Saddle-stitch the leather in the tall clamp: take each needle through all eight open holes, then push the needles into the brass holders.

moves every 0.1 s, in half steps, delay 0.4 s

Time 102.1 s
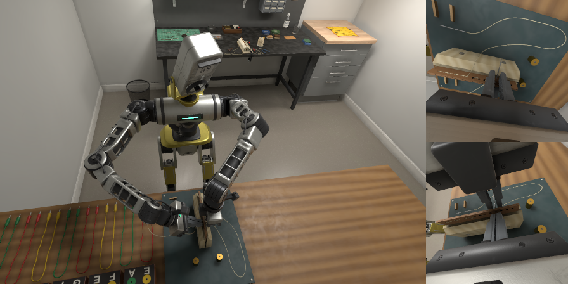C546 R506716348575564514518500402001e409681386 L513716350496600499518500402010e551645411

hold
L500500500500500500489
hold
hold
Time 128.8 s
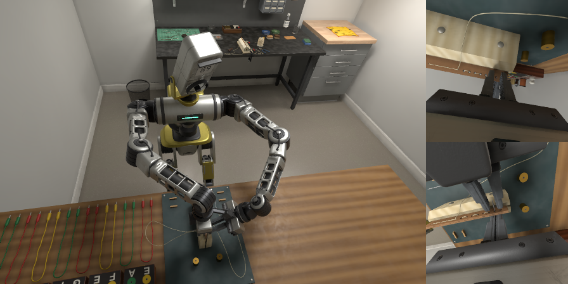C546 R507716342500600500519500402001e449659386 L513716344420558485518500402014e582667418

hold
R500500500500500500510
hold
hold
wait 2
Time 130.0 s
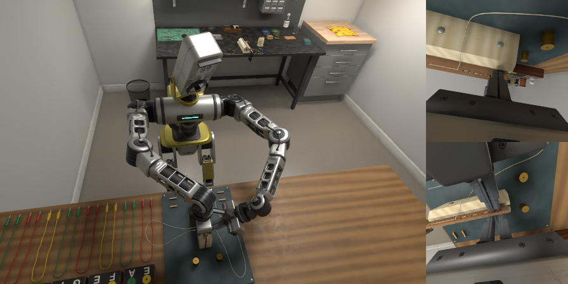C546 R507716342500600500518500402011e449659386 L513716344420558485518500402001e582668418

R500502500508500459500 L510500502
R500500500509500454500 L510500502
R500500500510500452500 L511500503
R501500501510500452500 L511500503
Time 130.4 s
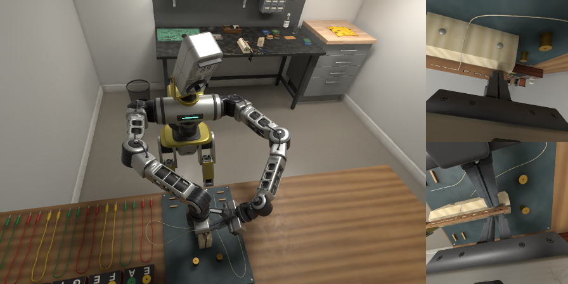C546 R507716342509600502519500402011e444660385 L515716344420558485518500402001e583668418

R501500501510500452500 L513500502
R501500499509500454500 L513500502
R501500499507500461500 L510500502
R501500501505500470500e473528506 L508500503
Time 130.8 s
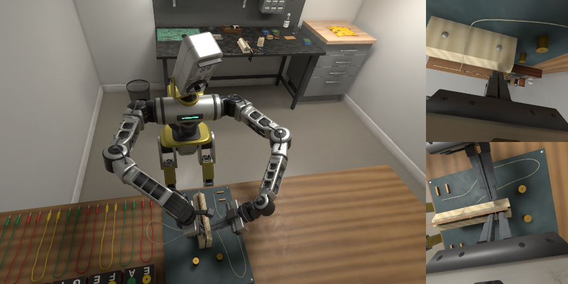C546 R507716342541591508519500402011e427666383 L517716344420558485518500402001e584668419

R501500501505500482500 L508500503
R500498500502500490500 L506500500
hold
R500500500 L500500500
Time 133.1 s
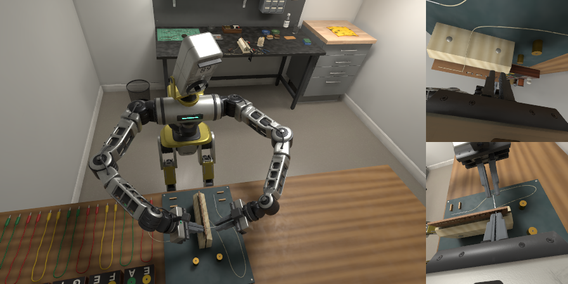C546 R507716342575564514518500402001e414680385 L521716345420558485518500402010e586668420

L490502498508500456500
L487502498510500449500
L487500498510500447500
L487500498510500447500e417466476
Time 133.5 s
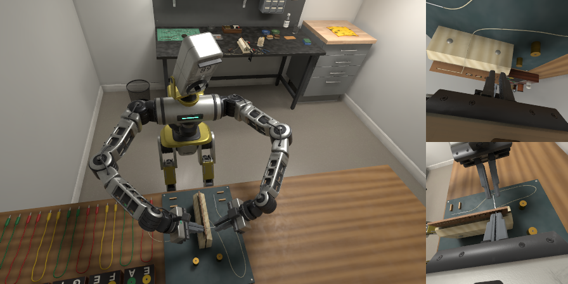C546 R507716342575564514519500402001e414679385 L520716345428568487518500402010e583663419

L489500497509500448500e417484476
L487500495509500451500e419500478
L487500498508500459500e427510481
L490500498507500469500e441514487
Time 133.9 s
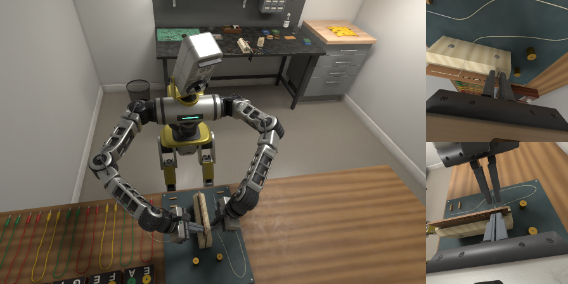C546 R507716342575564514519500402001e414679385 L517716345459591493518500402010e569650414

L496500498504500477500e459512492
R500500500 L497500500502500487500
L497500500
hold
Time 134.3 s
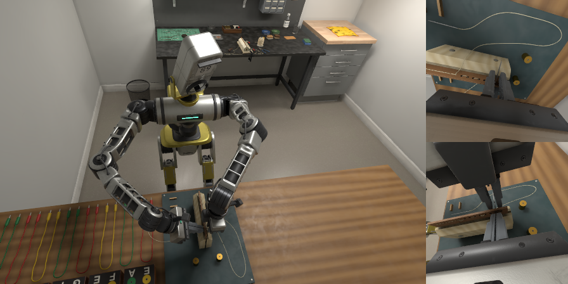C546 R507716342575564514518500402001e414679385 L514716344492600499518500402010e551649409

hold
L500500500500500500489
hold
hold
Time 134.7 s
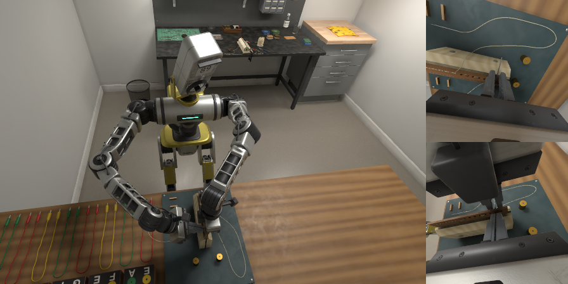C546 R507716342575564514519500402001e414680385 L514716344500600500518500402010e545651408

hold
R500500500500500500513
hold
hold
hold
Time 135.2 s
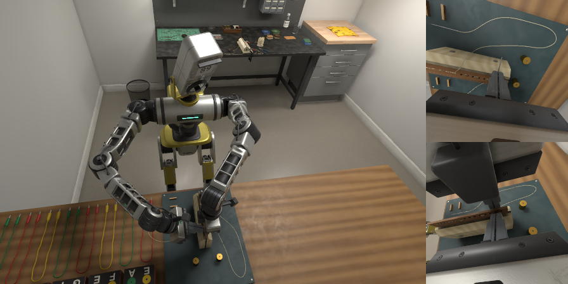C546 R507716342575564514519500402001e414680385 L514716344500600500518500402001e545651408

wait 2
L506500500
L517502503
R499498499 L534502507
R496496498 L551500510
R493490498 L569500515500502500500
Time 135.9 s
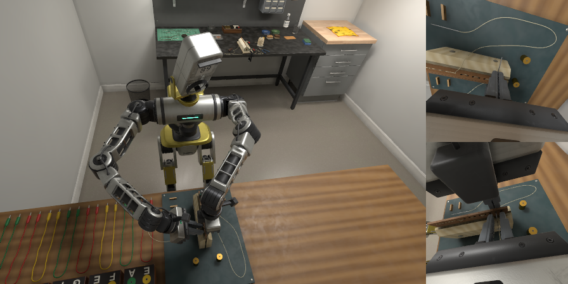C546 R507716342575564514518500402014e414680385 L514716344500600500518500402001e545651408

R487486498503500500500 L586500524500506500500e581490522
R483482497506504500500 L601500531500510500500
R486484497511512503500 L612498537500514500500
R490486498521518505500 L618498543500516500500
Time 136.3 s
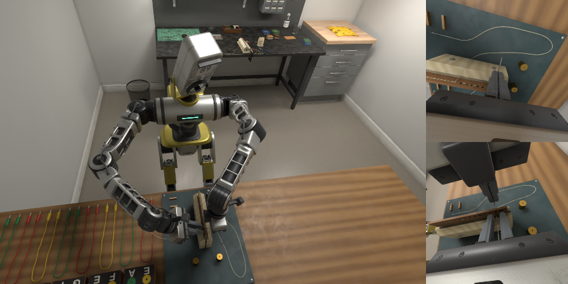C546 R507715342575564514518500402014e413679385 L521716345500600500518500402001e551649409

R493488498530524505500 L619500548501518501500e593504555
R494488497534528507500 L620500546503518500500e587514558
R494488497534530507500 L619500545501518499500
R494488497535530508500 L619500545500518500500
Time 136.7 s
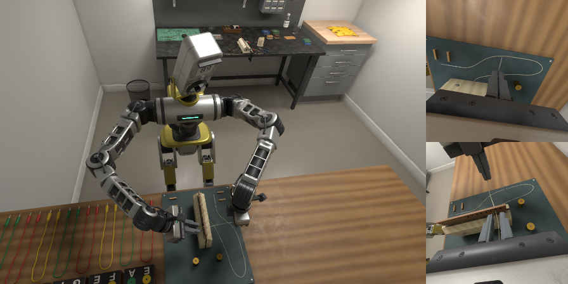C546 R503712342575564514514505401014e411678385 L542716351500600499511499401001e571646417

R496490498537530507500 L620500546500518500500e562522563
R497488497537532507500 L622500545501518499500e555528561
R494488497537532507500 L622500545501518499500
R494488497537530507500 L619500545500518500500
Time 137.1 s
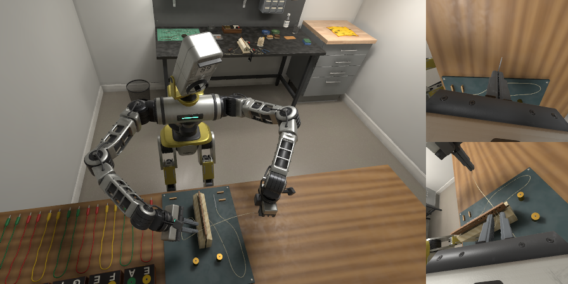C546 R502709341575564514494528404014e411675385 L569716362500600500497500400001e590648429

R494490497535530508500 L619500545500518500500
R497488497535532508500 L620500543500518497500
R496488498537532507500 L620500546500518497500
R494488497535530505500 L619500545500518500500
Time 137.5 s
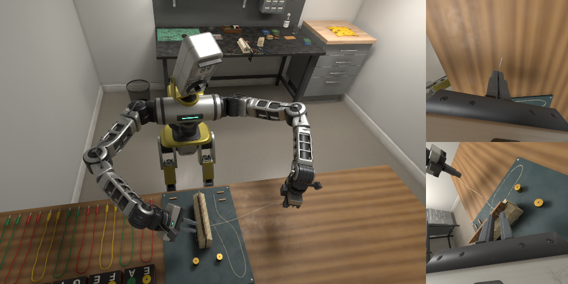C546 R501706341575564514470553420014e410672385 L596716372500600500484500401001e602653443

R494488497535530505500 L618500543500518500500
R496488498534528507500 L606500540501516499500
R496490498531526507500 L585500532501510499500
R497492497524520505500 L563500523499506499500
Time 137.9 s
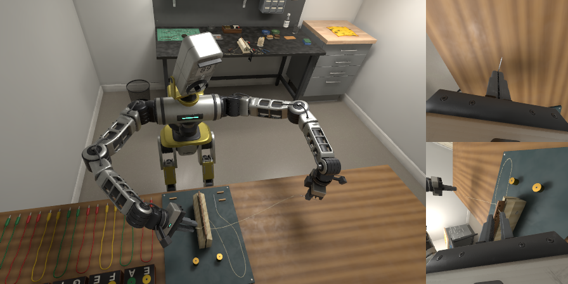C546 R500704340575564514451569447014e410669386 L623716382500600500470500405001e608657452

R499496499514512503500 L543500514499504499500
R500496500507506502500 L528500509
R500498500504504502500
L503500500
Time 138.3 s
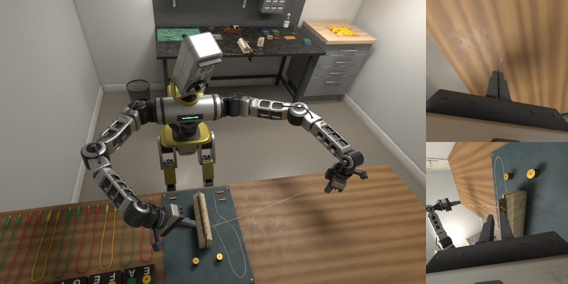C546 R499701340575564514439576478014e410667386 L646716390499600500460500408001e609660452

hold
hold
hold
hold
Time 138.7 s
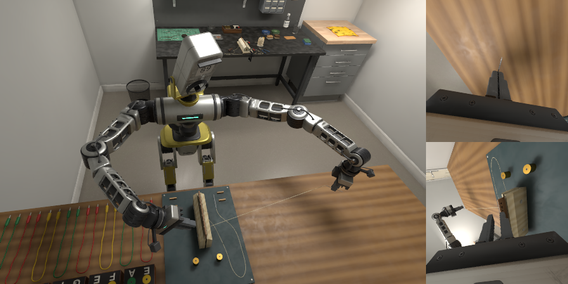C546 R499701339575564514437577488014e410666386 L652716393500600500459500409001e608662450

R500502500504504499500 L492500497500506500500
R500504500510508499500 L478500491500514500500
R501508499518516502500 L458498482500526500500e502488514
R504510499528522504500 L437498474500538500500e502484514
R504512499535528505500 L415500465500552500500e501486510
R503514500541532506500 L401500459500562500500
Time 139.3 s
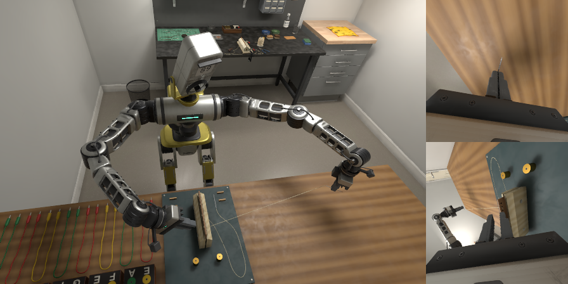C546 R499701339575564514437577490014e410666386 L652716392500600500457500410001e608662450

R504514499541534506500 L391498454500568500500
R504516499541534506500 L385498454500570500500
R504514499542534504500 L384500453501572501500
R503516500542532504500 L387500453501572501500
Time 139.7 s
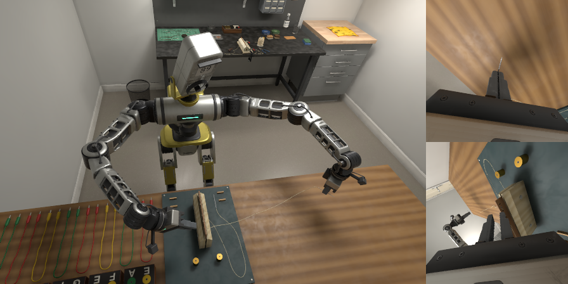C546 R500703339576563515435574521014e411666386 L635716386500600500429500430001e609658453

R504516499541532506500 L387500453499570501500e473484454
R504514499542532507500 L387498453499570501500e468486448
R506512500544532506500 L385498454500570500500e463492447
R504514499542532504500 L385500454501570501500e457496442
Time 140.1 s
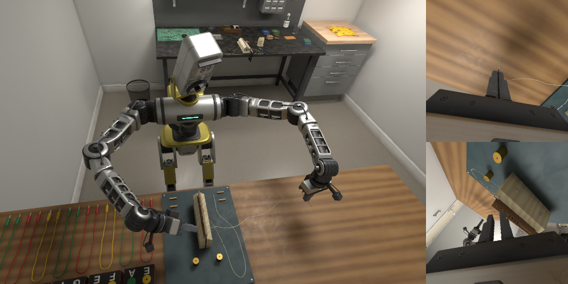C546 R500706339578561515442561554014e411666386 L613715377501600500405501470001e606657448

R504516499542532504500 L387500453501570501500
R504516499541530506500e507496499 L387500453499570501500
R508514500535524505500e510496499 L387500453499570501500
R511512500525518504500e513500496 L387498453500570500500
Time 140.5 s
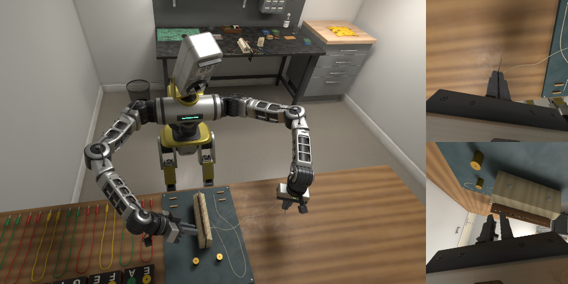C546 R501709339579560515457536583014e412666385 L588715366501600500403501524001e599654437

R516514502516512502500 L387500453500570500500
R520510503 L390500453499568501500
R518510505 L399500460499556501500
R514508503 L410500469500540500500
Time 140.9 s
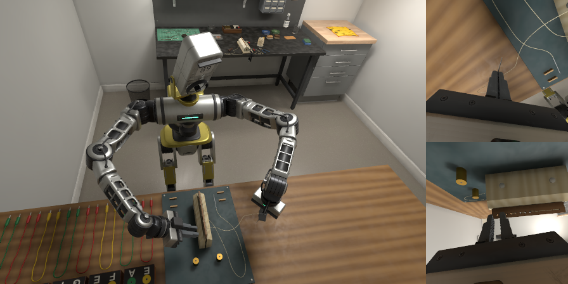C546 R503712339580558515477507597014e414666385 L563715356500600500429500571001e587654424

L426502479500522500500
L440502485499508501500
L455502490
L469502493
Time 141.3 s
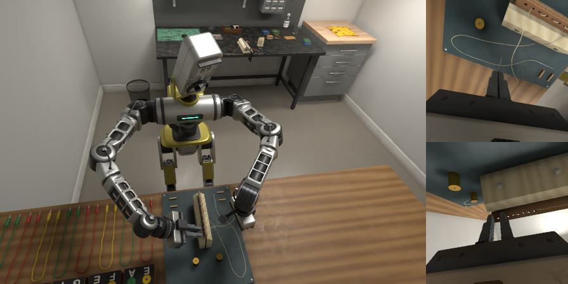C546 R506715339581557515482500598014e416667384 L539715346500600500471500596001e568657412

R500500500 L486502497499500499500
L496500498
L500500500500500500500
hold
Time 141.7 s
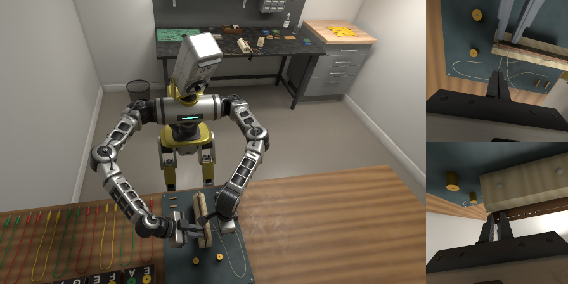C546 R507716339581557515482500598014e417667384 L525716343500600500481500598001e556659408

hold
hold
L497498500
L496498498
L493498498
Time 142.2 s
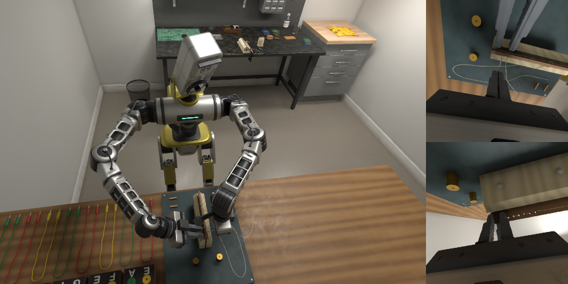C546 R507716339581557515482500598014e417667384 L523716342500600500481500598001e555659407

L490500498
L490500498
L490500498
L490500498
L490502498
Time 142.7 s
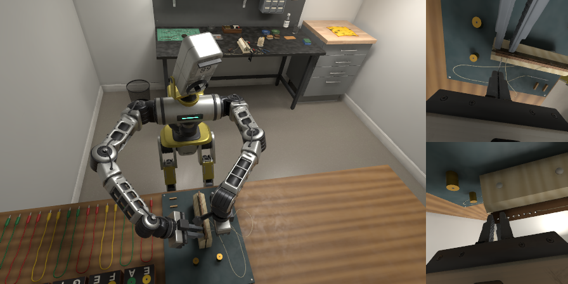C546 R507716339581557515482500598014e417667384 L522716342500600500481500598001e554659407

L490502498
L489500497
L489500497
L490500498
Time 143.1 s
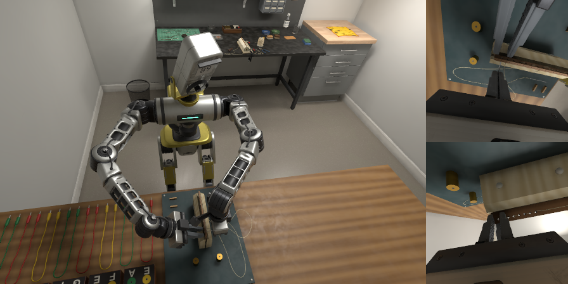C546 R507716339581557515482500598014e417667384 L520716342500600500481500598001e551660407

L490500498
L490500498
L490500498
L492500500
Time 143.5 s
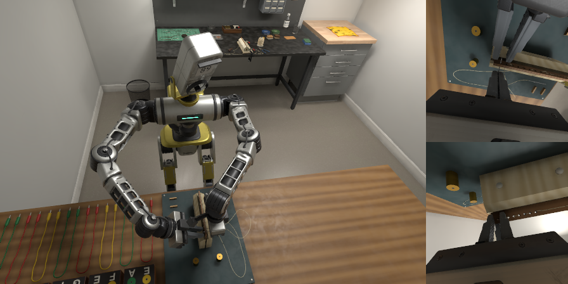C546 R507716339581557515482500598014e417667384 L517716341500600500481500598001e549660406

L494500500
hold
hold
hold
